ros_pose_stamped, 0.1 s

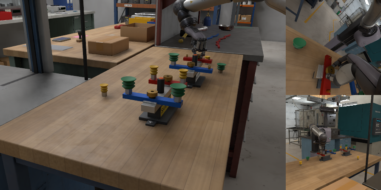R 407 -425 972, 0 0 -100, -80 60 0, 9, tips 12 27 103, 13 58 105, 5 38 53, -8 36 47. Base. Camera 333 636 1204, 25 -90 -37, -96 -28 2
pose: {position: {x: 0.4073, y: -0.4251, z: 0.9719}, orientation: {x: 0.448, y: -0.894, z: 0.001, w: 0.002}}
gripper: {position: 0.0087}
thumb: {thumb_x: 0.0122, thumb_y: 0.0267, thumb_z: 0.1032}
index: {index_x: 0.0129, index_y: 0.0584, index_z: 0.1046}
middle: {middle_x: 0.0054, middle_y: 0.0377, middle_z: 0.0526}
ring: {ring_x: -0.0083, ring_y: 0.0356, ring_z: 0.0474}
base: {forward: 0.0000, left: 0.0000, turn_left: 0.000}

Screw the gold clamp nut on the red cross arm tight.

pose: {position: {x: 0.4068, y: -0.4253, z: 0.9729}, orientation: {x: 0.290, y: -0.957, z: 0.000, w: 0.002}}
gripper: {position: 0.0000}
thumb: {thumb_x: 0.0202, thumb_y: 0.0680, thumb_z: 0.0757}
index: {index_x: 0.0223, index_y: 0.0138, index_z: 0.0757}
middle: {middle_x: 0.0054, middle_y: 0.0377, middle_z: 0.0525}
ring: {ring_x: -0.0082, ring_y: 0.0353, ring_z: 0.0475}
base: {forward: 0.0001, left: -0.0001, turn_left: 0.000}
